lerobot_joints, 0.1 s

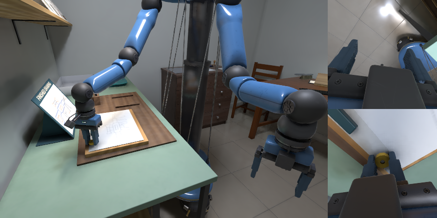R joints -12 38 41 0 -79 161, 626 -103 50, 0 0 -100, -51 86 0, 27. L joints 41 26 73 0 -99 -41, 467 553 115, 0 0 -100, 0 -100 0, 94. Torso joints 729. Base. Camera 922 507 481, -73 -54 -41, -60 80 1
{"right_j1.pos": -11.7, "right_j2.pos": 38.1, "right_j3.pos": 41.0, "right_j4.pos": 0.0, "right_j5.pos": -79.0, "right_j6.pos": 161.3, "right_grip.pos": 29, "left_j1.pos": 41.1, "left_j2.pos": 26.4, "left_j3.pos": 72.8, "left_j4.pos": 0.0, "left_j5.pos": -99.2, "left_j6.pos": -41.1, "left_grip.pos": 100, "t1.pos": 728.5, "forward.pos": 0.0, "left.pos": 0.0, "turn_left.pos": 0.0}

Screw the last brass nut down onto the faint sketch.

{"right_j1.pos": -11.7, "right_j2.pos": 38.2, "right_j3.pos": 40.8, "right_j4.pos": 0.0, "right_j5.pos": -78.9, "right_j6.pos": 164.2, "right_grip.pos": 42, "left_j1.pos": 41.1, "left_j2.pos": 26.4, "left_j3.pos": 72.8, "left_j4.pos": 0.0, "left_j5.pos": -99.2, "left_j6.pos": -41.1, "left_grip.pos": 100, "t1.pos": 728.5, "forward.pos": 0.2, "left.pos": 0.1, "turn_left.pos": 0.0}
